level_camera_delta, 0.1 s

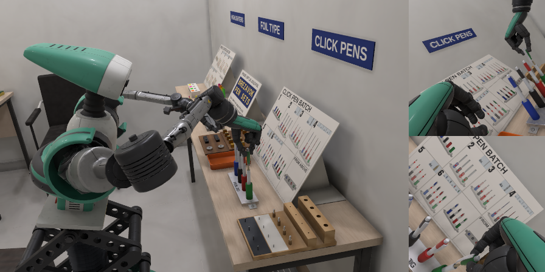R 95 467 938, 8 100 -4, 91 -5 41, 1, tips 15 34 124, 17 55 126, 6 45 63, -10 43 56, -22 42 51. L 7 507 1245, 51 74 -44, -63 67 39, 8, tips 15 -35 125, 21 -58 125, 4 -59 126, -12 -59 122, -28 -61 110. Base. Camera 1446, -3 40 92, 100 8 0

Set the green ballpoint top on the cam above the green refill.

R500504500499500503499t501508498i501491497r500500500l500500500 L500500500t500500500i500501501m500500500r500500500l500500500 B500500500
